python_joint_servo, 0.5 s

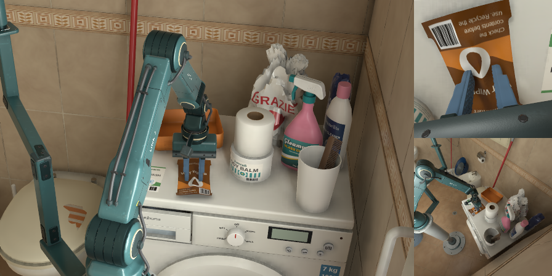R joints -36 42 101 0 37 -17, 391 279 15, 1 0 -100, -80 60 0, 25. Camera -379 -727 958, 53 65 -55, 79 -61 4
arm.servo_j([-0.621, 0.728, 1.761, 0.003, 0.648, -0.303])
arm.gripper.move(0.025)

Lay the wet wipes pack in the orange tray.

arm.servo_j([-0.619, 0.729, 1.767, 0.002, 0.639, -0.304])
arm.gripper.move(0.011)
